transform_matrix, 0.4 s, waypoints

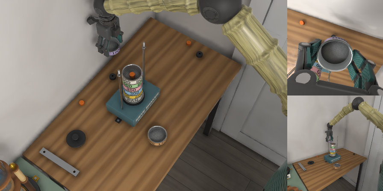R 880 -463 236, 0 -1 -100, -29 -96 1, 78. Camera 444 425 1458, 16 -49 -86, -95 -32 0
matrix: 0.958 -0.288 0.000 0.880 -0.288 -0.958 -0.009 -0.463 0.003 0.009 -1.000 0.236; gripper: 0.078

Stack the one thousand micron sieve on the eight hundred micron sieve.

matrix: 0.958 -0.288 -0.003 0.827 -0.288 -0.958 -0.005 -0.393 -0.001 0.006 -1.000 0.274; gripper: 0.068
